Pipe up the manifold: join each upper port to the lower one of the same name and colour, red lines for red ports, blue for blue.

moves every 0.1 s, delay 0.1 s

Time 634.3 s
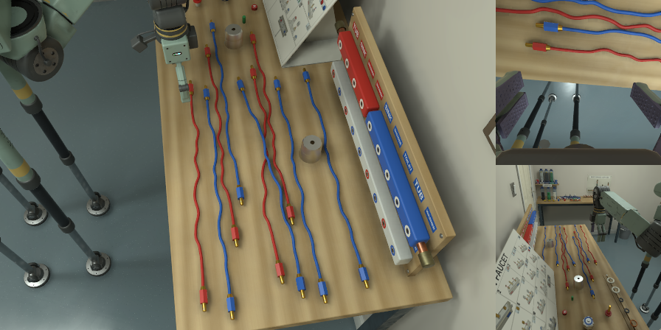C559 R465699427500600500525500403120e431660508

hold
B500499500
B501495499
B502490498
B504485498
B505480497
B506475496
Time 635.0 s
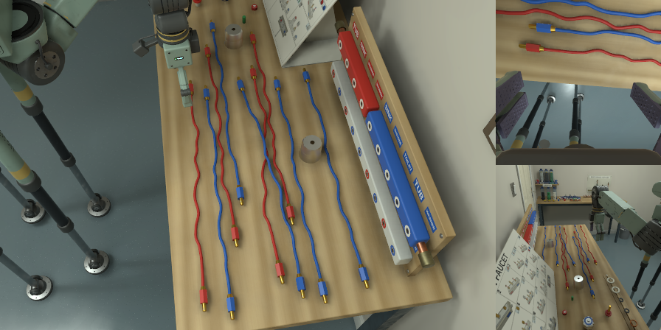C559 R467699423500600500524500403120e433660504

B506471495
B507468495
B508465495
B509462494
B509460493
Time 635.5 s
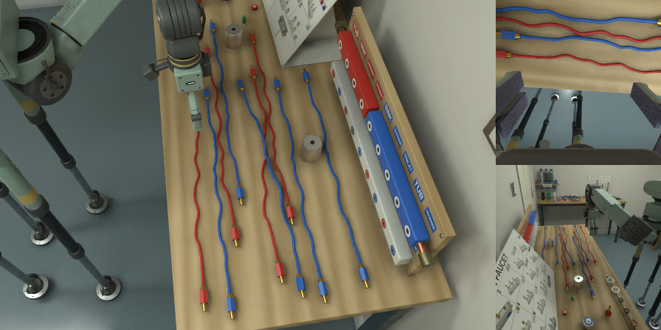C559 R474699406500600500523500403120e442660487

B509459493
B509459493
B509458493
B509458494
B510458494
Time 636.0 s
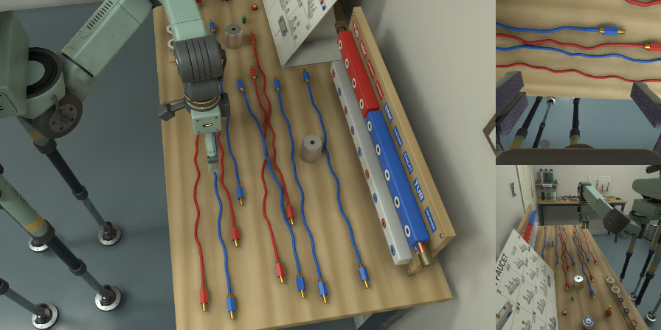C559 R484699381500600500520500402120e454660463

B509461494
B508463494
B508465494
B507468494
B507471495
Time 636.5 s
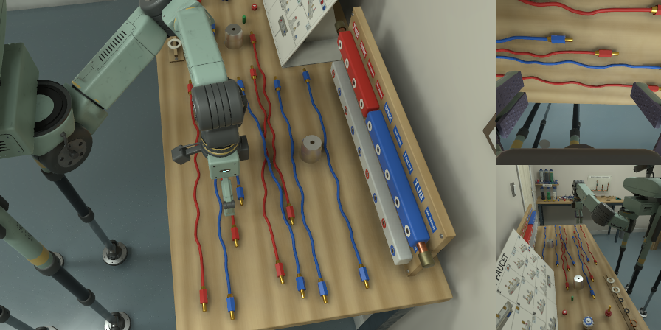C559 R493699357500600500518500402120e464660440

B506475496
B505480497
B503485498
B502490498
B501494499
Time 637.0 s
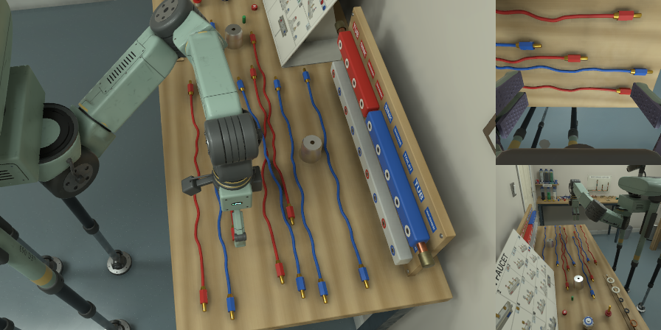C559 R498699343500600500516500401120e471660427

hold
hold
hold
hold
R499501498499499500500
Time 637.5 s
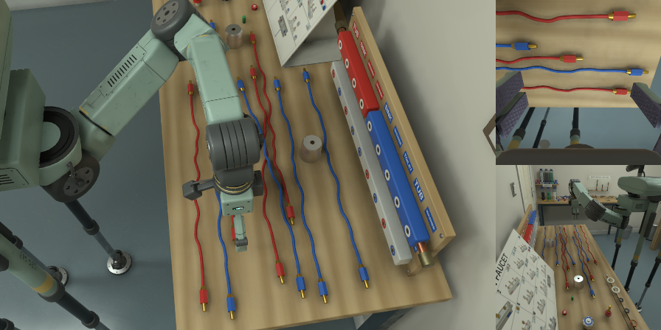C559 R498699342500600500516500401120e471660425

R497501496498498501500
R495501494496497502500e497498502
R493502492495495503500e494496504
R491502489493493504500e494498505
R489502486491491505500e493499506
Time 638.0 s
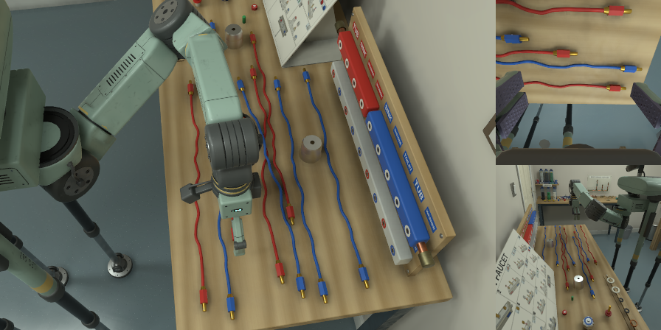C559 R496700339498600495521495402120e470660426

R487501484490489506500e492498507
R485500482489487507500e491497507
R484498480488485509500e489497508
R484496477486483511500e488497508
R483493475485481513500e487497509
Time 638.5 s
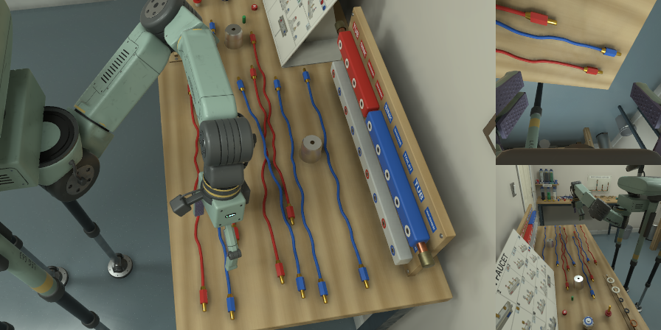C559 R489700330489596474544481412120e465658429

R483491473484479515500e485496510
R485488473484476517500e484496510
R489484473484474520500e484497510
R492480473482472522500e482497510
R497478474482470524500e481497510
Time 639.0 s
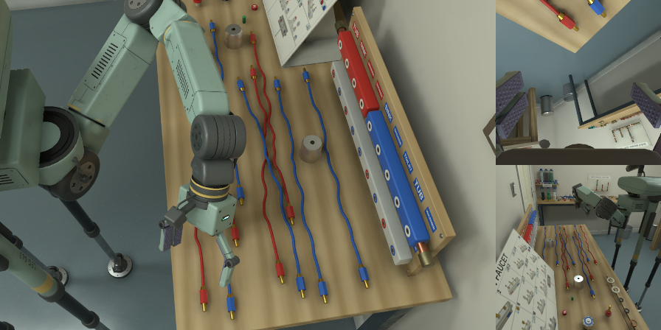C559 R481694315481579442581479446120e457655434

R504475477482469526500e480496510
R511473480481466529500e479496509
R519473485480464532500e478496509
R526475492480464533500e478496508
R530477496479463537500e481496506
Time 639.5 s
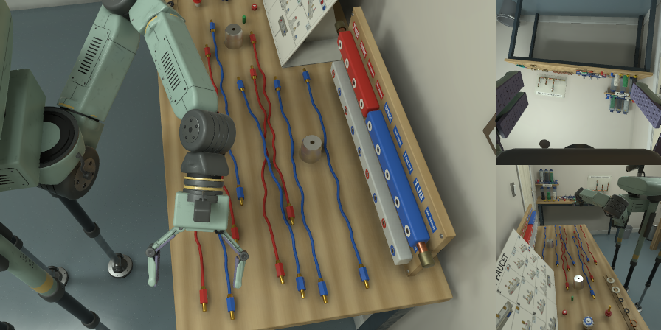C559 R484681303495547412598519505120e446652438

R524481492479468541500e491495501
R514487486481475544500e503495495
R509496484484480544500e510495492
R508503485486480544500
R508509488488480544500
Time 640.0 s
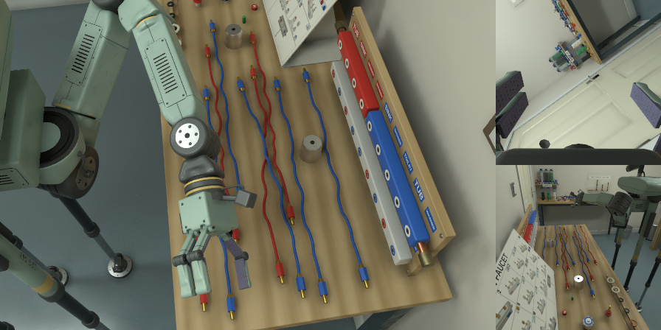C559 R495673298522522405542586529120e443648437

R508512492489480544500
R508514496491481541500e508495492
R505517498493481540500e507495492
R502520500495481539500e506495493
R499524503496480539500e505495493
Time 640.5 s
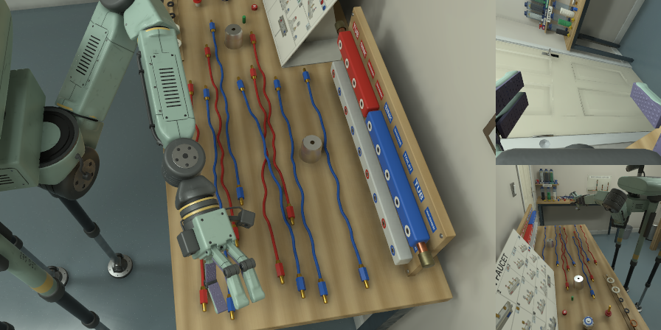C559 R499680294537528412458590511120e449645432

R500526511499476536500e501494495
R506519524503472525500e494494498
R511509535505472513500e488494502
R513503540506472506500e487495504
R514500545505470506500e488497504
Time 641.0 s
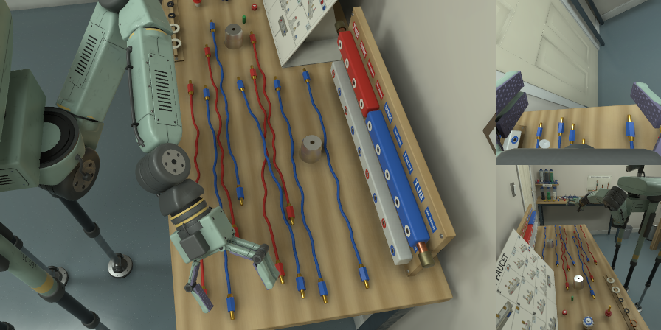C559 R501690303554551433420555477120e447643431

R517500553501467509500e489504509
R520502562495464514500e490513515
R519505567491463517500e490520519
R512509568490463519500e490524520
R503511565491465520500e489523518
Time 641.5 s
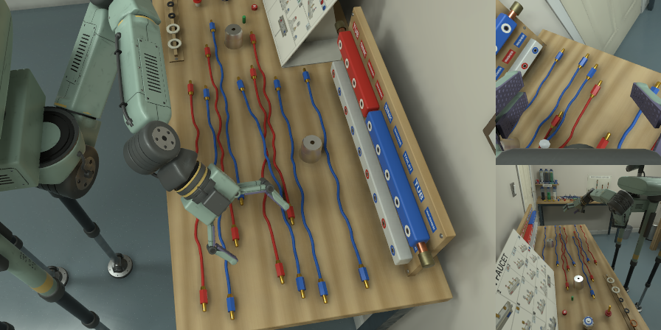C559 R510692334571565471438536430120e441649438

R496512557493469518500e490521515
R491512551494472517500e491519513
R488511545494474516500e491518512
R485509540495477515500e491516510
R484508534496481513500e492515508
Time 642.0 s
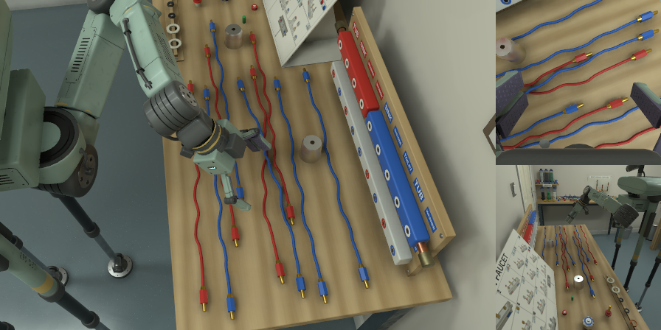C559 R506698364554584496481508402120e435661447

R484507529497484512500e493514507
R486505524498486510500e495511505
R488504520499488509500e495509505
R490503515499491507500e496506503
R492502511499494505500e497507503
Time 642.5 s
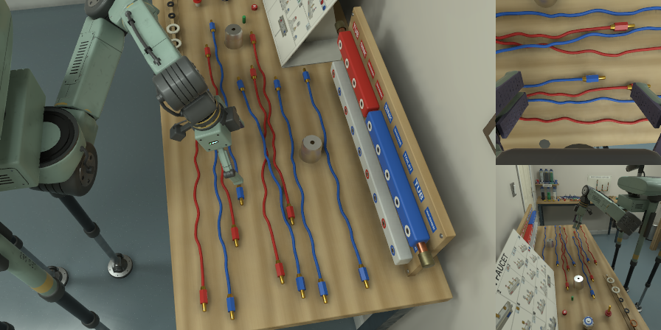C559 R497702379535594504510500401120e431669451

R495501507500496503500
R498501503500498502500
hold
hold
R509502493500505500460
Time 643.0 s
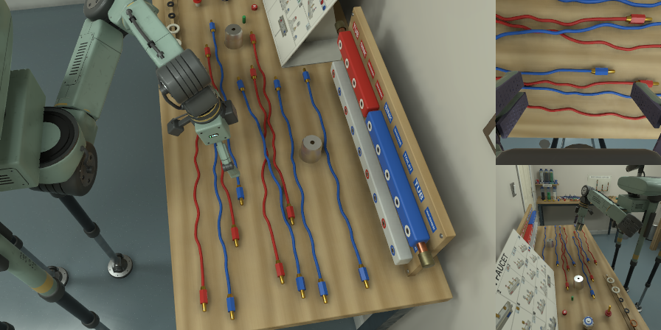C559 R495703382529596505517500401120e430671452

R520505484500511501460
R532509474500518503460
R540511467500524503460
R542511465500528503460
R543511464501531503460e550509475
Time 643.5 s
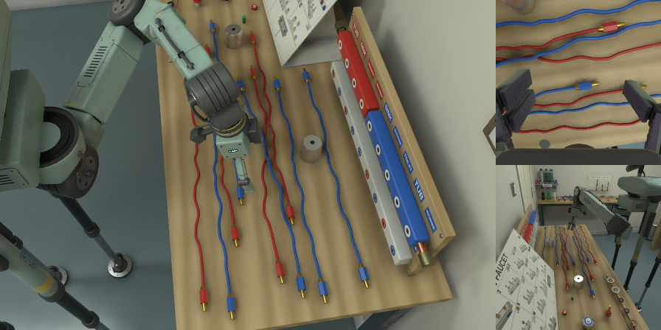C559 R508706372526597498491500400102e446673447

R541510466501531503460e546508472
R541510466501532503460e545510469
R540511467502531503460e542508466
R540510467503531502461e540506462
R541510467503531501500e538505458
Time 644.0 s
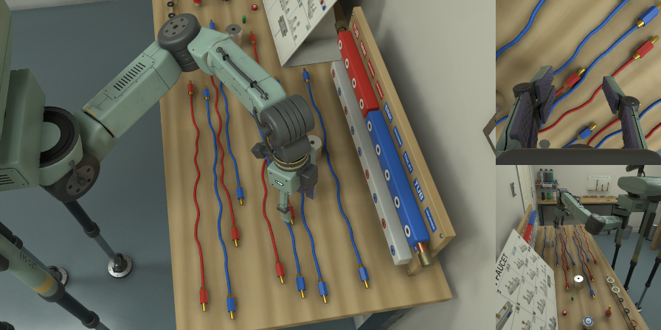C559 R530712354513599489437499422056e473678431

R542511466503531501500e536505454
R544511465503530501500e534506449
R545511464503530501500e531502443
R537510470503523500500
R528507477502516499500
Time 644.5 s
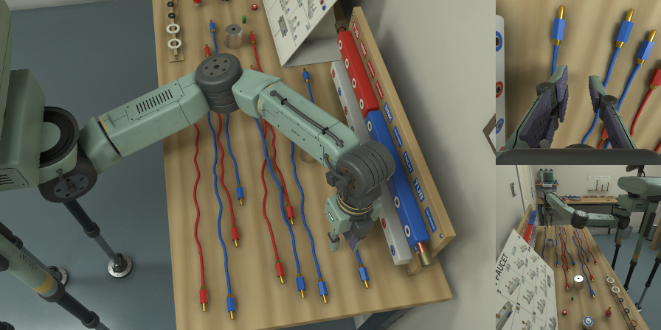C559 R554718335502600490405498469026e492680404

R519504486501509498500
R511502492500504498500
R505500497
R502500499
R501500500500500500500
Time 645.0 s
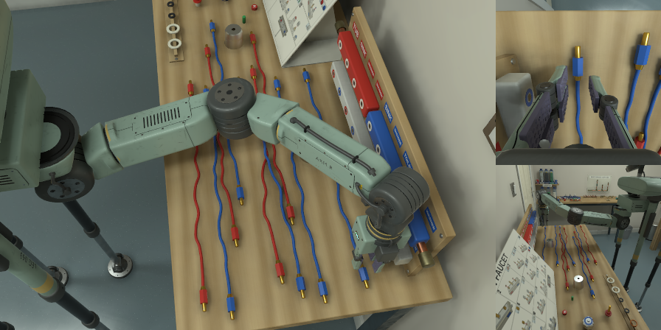C559 R563720327501600492401500485026e497681391

hold
hold
R500507500
R500515501
R500518501
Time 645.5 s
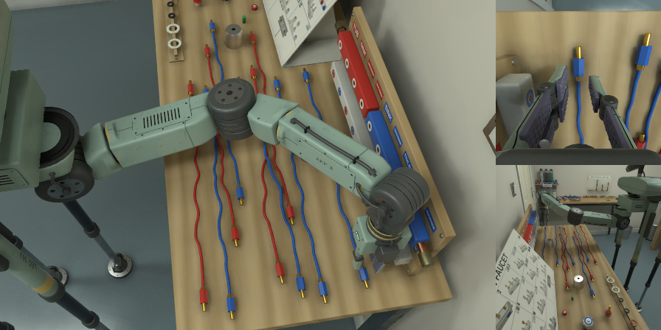C559 R563721327501600492401500485026e497681391

R500517500
R499514500
R500509500
R500504500
hold
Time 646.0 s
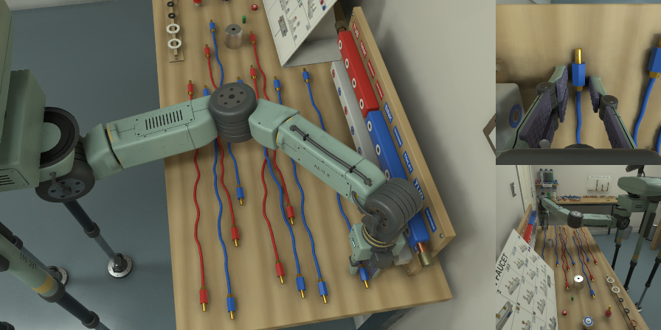C559 R563729328501600492401500485026e497686393

hold
R500502500500500500474
hold
hold
hold
hold
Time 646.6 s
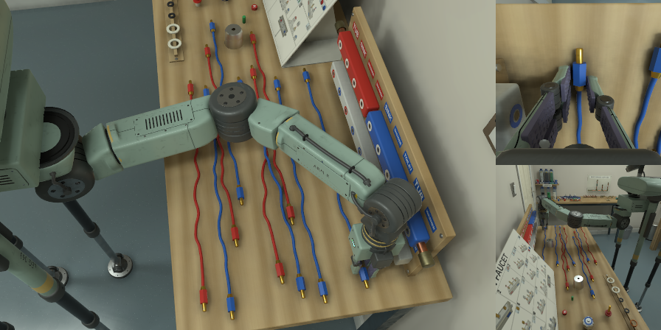C559 R563729328502600492401501485015e497686393

hold
hold
hold
R499496500e499494501
R499485501
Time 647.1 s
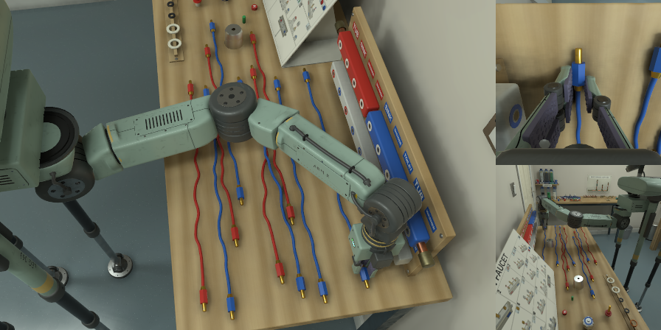C559 R563729328502600492401501485014e497686393

R500475502500494500500
R500473503500483500500
R500475505500475500500
R499477506500471500500e496484503
R498479507500470500500e496484503
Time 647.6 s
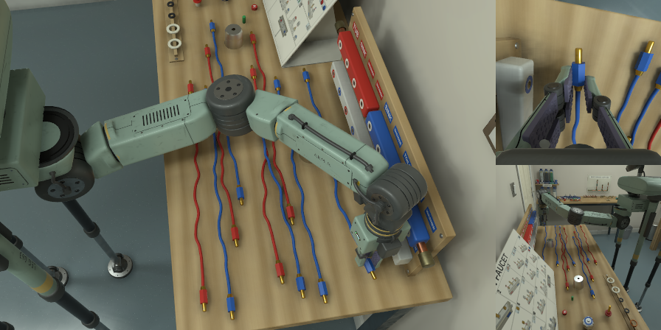C559 R563718329503600493407500463014e497680393

R498480507500469500500e496486503
R499482508500470500500e496488503
R498482508500470501500e496486501
R497483509500470501500
R497483509500470500500
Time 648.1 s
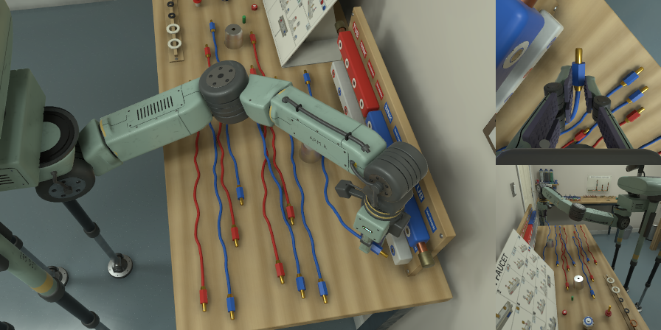C559 R562707333506600495442500418014e494672395

R497482510500469500500
R497481510500469500500
R497480512500470500500e494484501
R497478514500471500500e493482502
R499482516500478500500
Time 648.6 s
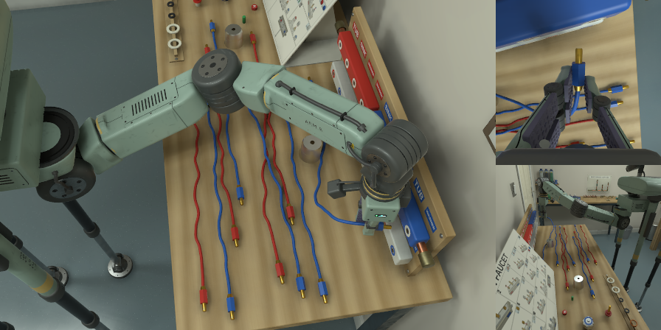C559 R560697339508600499496500400014e491665396

R502491517500490500500
R505499514
R505505508
R503506502
R501504500
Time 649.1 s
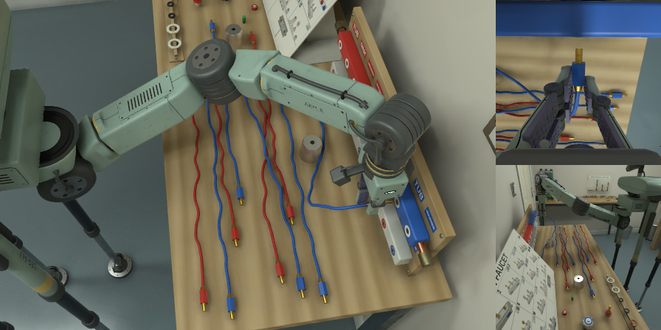C559 R561693346508600501516499401014e490663399

hold
hold
hold
R503500500500499501500
R506500500
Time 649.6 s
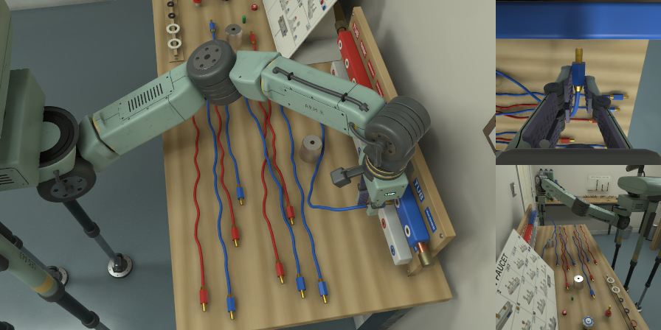C559 R562694346508600501516500401014e490663399

R507501500
R507501501
R507500501
R507500501500499499500
hold
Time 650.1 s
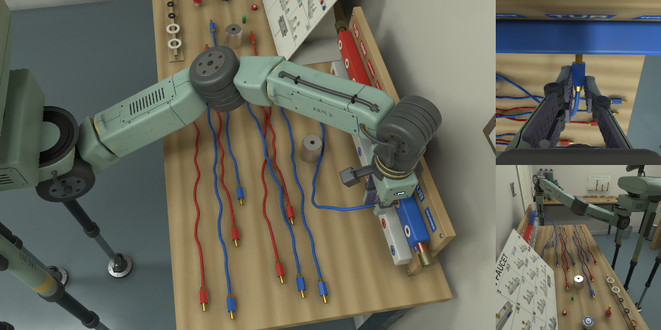C559 R565694347507600501517500401014e491664395

hold
hold
R507501501500500499500
R513501502501500498500
R512501502
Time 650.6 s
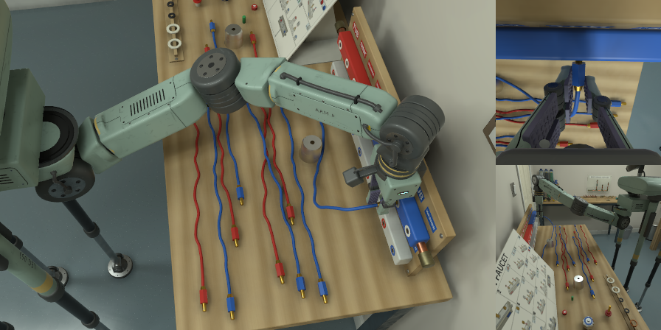C559 R567694347508600501517500401014e492664394

R511501502500500498500
hold
R508501501
R504501501500500498500
R500500500500500499500
